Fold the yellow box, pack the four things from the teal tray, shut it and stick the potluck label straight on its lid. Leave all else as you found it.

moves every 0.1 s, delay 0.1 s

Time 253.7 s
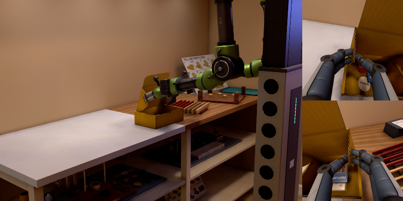C512 R525597780425540553560508579000t500489644i512504644m488503644e648544727 L492597741435540564567492574000t500507644i512494645m488493644e576544638

R509518493513494516500 L508518493514506516500
R508519494513495516500 L507518494513505516500
R506517496512496514500 L506516495512505514500
R505513497510497511500 L505512496509504511500
R503508498 L503506498506502507500
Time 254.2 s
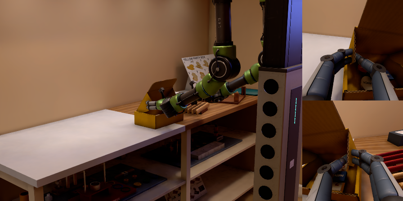C512 R529603777415513551552506585000t500489644i512503644m488503644e643545728 L495604737435513575574494566000t500508644i512494645m488493644e572545642

R502504499503499503500 L503503499503501504500
L502500500
Rm500487494
hold
hold
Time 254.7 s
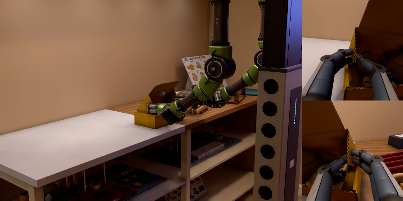C512 R530605777414505550550505586000t500489644i512503644m488503644e640545730 L496605737435505576576495565000t500508644i512494645m488493644e569545645

Lt500487494i500512495m500507498
Lt500501500i500501500m500501500
Lt500501500i500499500m500499500
Lt500502500i500497500m500497500
Lt500501499
hold
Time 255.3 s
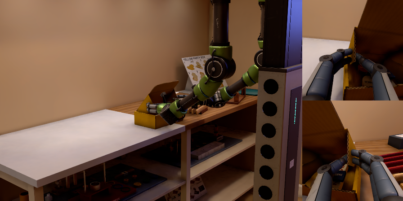C512 R530605777414505550550505586000t500489644i512503644m488504644e640545730 L496605737435505576576495565002t500510645i512491645m488491645e569545645

hold
hold
L502499498t500501500m500500499
L506499494
L510499488t500502500i500499499m500498499
L515498483m500499500
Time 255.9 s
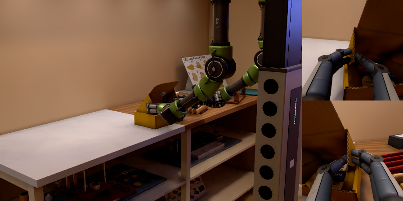C512 R530605777414505550550505586000t500489644i512503644m488504644e640545730 L497605736435504576576495565005t500512644i512489646m488489645e570545645

L517498479t500504501i500496500m500496501
L520498477t500504501i500495501m500495502
L518493484498504499500t500505501i500494501m500493502
L513483498495510497500i500497501m500497501
Rt500525485i500482490 L508477508492515495500t500503501i500498501
